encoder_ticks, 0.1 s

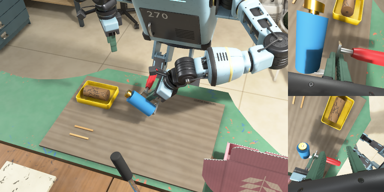R joints 148 30 -103 104 -60 88 122, 438 -110 279, 0 0 -100, -78 -63 0, 46. L joints 107 40 -92 107 100 -49 153, 483 43 96, 3 -64 -77, -100 -6 0, 5. Torso joints 433. Base. Camera 1274 377 991, -63 -29 -72, -35 93 -7
3732,2384,877,3230,1365,3052,3432,46,3262,2507,1006,3260,3190,1491,3787,5,433,0,0,2048

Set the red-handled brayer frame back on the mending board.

3732,2384,877,3229,1366,3053,3433,46,3301,2453,978,3215,3164,1416,3820,0,433,0,0,2048
